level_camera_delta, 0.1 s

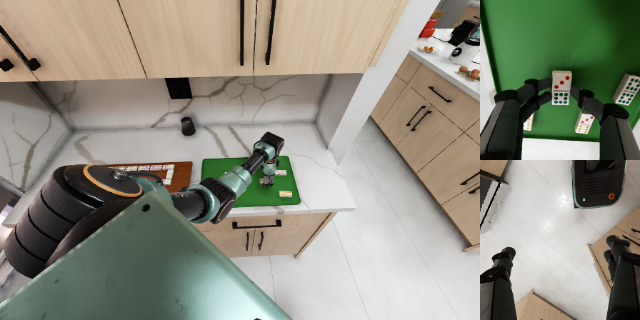R 321 664 -119, 8 100 -6, -73 10 68, 126, tips 0 -75 146, 12 74 147, -12 74 147. L 118 742 507, 1 100 0, -8 0 100, 25, tips 0 24 146, 12 -19 146, -12 -19 147. Base. Head 40 50. Camera 783, 0 76 65, 100 0 0

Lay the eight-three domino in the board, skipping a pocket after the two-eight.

R500500500i500500500m500500500 L487484501500490500483t500490497i500507499m500502499 B500500500 E499500
